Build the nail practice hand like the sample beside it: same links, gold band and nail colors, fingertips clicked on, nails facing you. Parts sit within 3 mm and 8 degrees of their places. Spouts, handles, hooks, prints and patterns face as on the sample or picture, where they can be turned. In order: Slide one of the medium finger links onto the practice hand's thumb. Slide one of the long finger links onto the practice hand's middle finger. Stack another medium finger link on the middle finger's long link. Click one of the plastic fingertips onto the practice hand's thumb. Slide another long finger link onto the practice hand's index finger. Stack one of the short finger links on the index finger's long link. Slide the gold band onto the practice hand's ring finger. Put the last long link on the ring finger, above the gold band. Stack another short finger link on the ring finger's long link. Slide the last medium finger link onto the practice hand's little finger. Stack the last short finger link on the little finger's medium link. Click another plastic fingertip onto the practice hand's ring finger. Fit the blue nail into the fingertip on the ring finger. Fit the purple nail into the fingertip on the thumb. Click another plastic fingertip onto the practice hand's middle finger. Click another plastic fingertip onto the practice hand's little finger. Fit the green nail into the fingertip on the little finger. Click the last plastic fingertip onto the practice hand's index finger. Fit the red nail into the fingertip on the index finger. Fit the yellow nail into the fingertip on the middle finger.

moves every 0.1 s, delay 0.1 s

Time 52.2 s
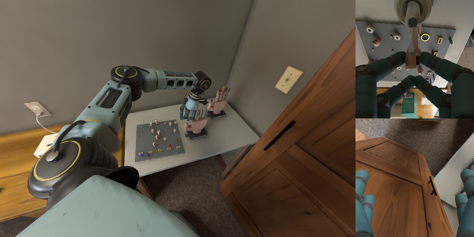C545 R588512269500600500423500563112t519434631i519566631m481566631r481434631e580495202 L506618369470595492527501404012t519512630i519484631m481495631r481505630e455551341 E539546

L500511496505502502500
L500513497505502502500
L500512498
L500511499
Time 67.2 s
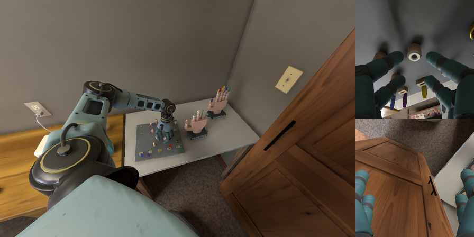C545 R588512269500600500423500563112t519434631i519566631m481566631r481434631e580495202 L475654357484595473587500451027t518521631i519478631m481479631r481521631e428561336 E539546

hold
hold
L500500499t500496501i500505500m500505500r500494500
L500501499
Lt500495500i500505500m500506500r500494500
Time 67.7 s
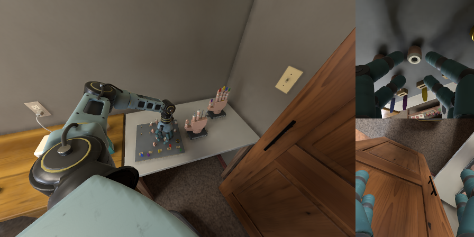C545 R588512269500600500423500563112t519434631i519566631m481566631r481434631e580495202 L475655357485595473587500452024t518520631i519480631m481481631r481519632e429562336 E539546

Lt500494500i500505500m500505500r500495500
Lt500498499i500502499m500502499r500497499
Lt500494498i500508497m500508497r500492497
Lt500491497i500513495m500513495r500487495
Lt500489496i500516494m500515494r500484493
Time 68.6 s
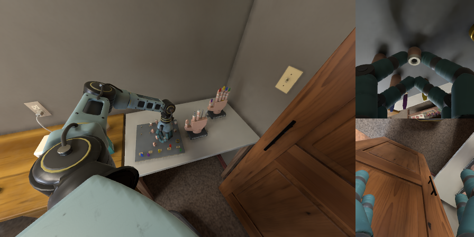C545 R588512269500600500423500563112t519434631i519566631m481566631r481434631e580495202 L475653357485595473587500451012t518513631i519485631m481494628r481506628e428561336 E539546

L521453505500513500500i500515495
L529449508500518500500i500514495
L535447510500521500500t500491497m500506498e527483511
L538447511500522500500t500492497i500513495m500505498r500495498
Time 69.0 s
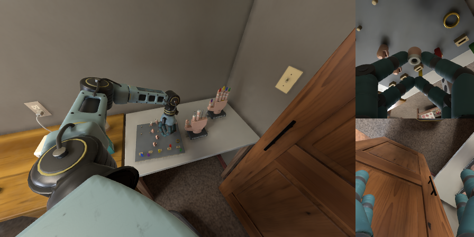C545 R588512269500600500423500563112t519434631i519566631m481566631r481434631e580495202 L481639359482595476580500440012t518514631i519485631m481494628r481506628e430557337 E539546

L539447512500523501500t500493497i500512495m500504498r500496498
L539448512500523501500t500494498i500511496m500503499r500497499
L539449512500523500500i500510496
L540450511500522500500r500497499
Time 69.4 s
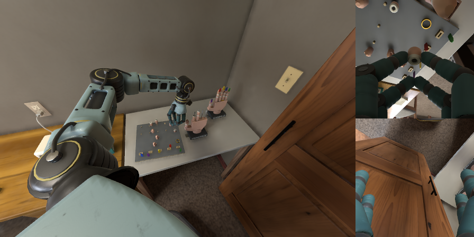C545 R588512269500600500423500563112t519434631i519566631m481566631r481434631e580495202 L494621364475595481561500421012t518514631i519485631m481494629r481506629e441551340 E539546

L540451512500522500500m500503499
L539455511501520500500t500494498i500509497m500502499r500497499
L534465509501516500500r500498499
L528478507501511500500t500495498
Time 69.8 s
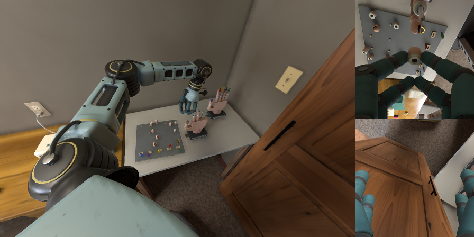C545 R588512269500600500423500563112t519434631i519566631m481566631r481434631e580495202 L508604369472595488538500408012t518514631i519485631m481493629r481506629e455546340 E539546

L519493505500507500500i500508497m500501499
L512504503500504500500
hold
L502504500t500494498i500510496m500504499r500497499
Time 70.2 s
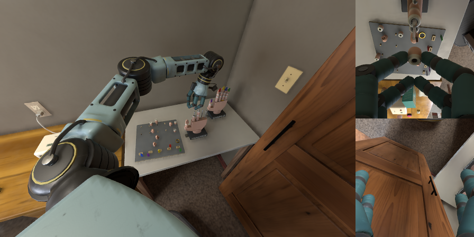C545 R588512269500600500423500563112t519434631i519566631m481566631r481434631e580495202 L516599371470595491528500404013t518514631i519485631m481493629r481507629e464544339 E539546

Lt500493497i500512495m500505498r500495498
hold
hold
Lt500492498m500505498
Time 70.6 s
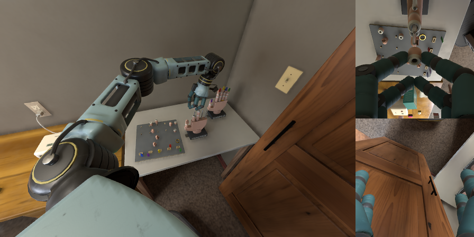C545 R588512269500600500423500563112t519434631i519566631m481566631r481434631e580495202 L517600371470595492528500404012t518514631i519486631m481493629r481506629e465545339 E539546

Lt500491497i500513495m500506497r500494497
L498500499i500514495m500507497r500493497
Li500513495m500506497r500494497
Lt500492497i500512495m500505498r500495498
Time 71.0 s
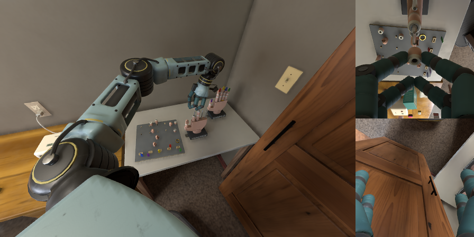C545 R588512269499600500423500563112t519434631i519566631m481566631r481434631e580495202 L516600371470595492528500404012t518514631i519486631m481494628r481506629e465545339 E539546

Lt500493497i500511495m500504498r500496498
Lt500494498i500511496m500503499r500497499
Li500510496
Li500511496r500496498
L500502499
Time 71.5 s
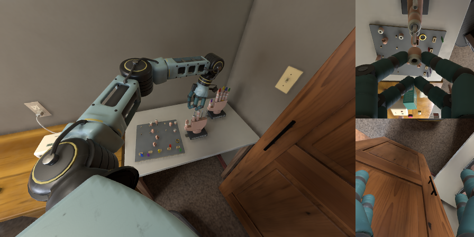C545 R588512269500600500423500563112t519434631i519566631m481566631r481434631e580495202 L516601371470595492528500404012t518514631i519485631m481493629r481506629e465545339 E539546

L500507498501500500500
L500511498
L500513499
L499516499
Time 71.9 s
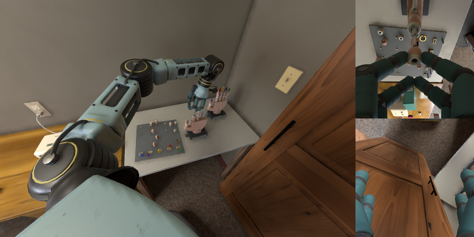C545 R588512269500600500423500563112t519434631i519566631m481566631r481434631e580495202 L516603371470595492528501404012t518514631i519485631m481493629r481506629e465546339 E539546

L499520499
L499521499
L500519499r500497499
L500513499
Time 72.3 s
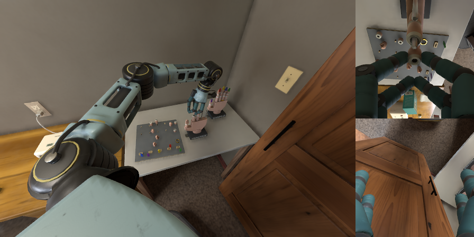C545 R588512269500600500423500563112t519434631i519566631m481566631r481434631e580495202 L516609371470595492528501404012t518514631i519485631m481493629r481506629e465548340 E539546

L500507499501500500500
Li500510497
L499500498
hold
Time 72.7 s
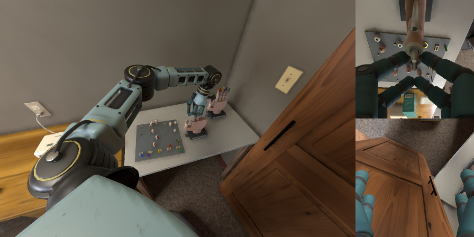C545 R588512269500600500423500563112t519434631i519566631m481566631r481434631e580495202 L517613371470595493528502404012t518514631i519485631m481493629r481506629e466550340 E539546

L499500499
Lt500496499i500507497m500502499r500498499
L499499499t500499500i500502499m500501500r500499500
L499498499t500501500i500499500m500499500r500501500
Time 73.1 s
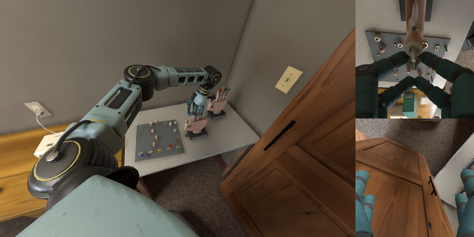C545 R588512269499600500423500563112t519434631i519566631m481566631r481434631e580495202 L517613371470595493528502404013t518514631i519485631m481493629r481506629e465550340 E539546

Lt500503500i500497500m500497500r500503500
L499498499t500505500i500495500m500495500r500505500
L499492499t500508500i500493500m500489501r500511501
L499484498t500505500i500496500m500489502r500511502
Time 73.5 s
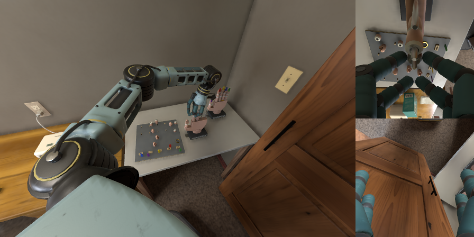C545 R588512269500600500423500563112t519434631i519566631m481566631r481434631e580495202 L516612371470595493528502404020t518518631i519481631m481490629r481510629e465550340 E539546

L498476498500502499500t500502500r500509502
L496472497500504498500m500495501r500506501e492484499
L490480494501506497500e483487501
L483492490501509496500m500498500
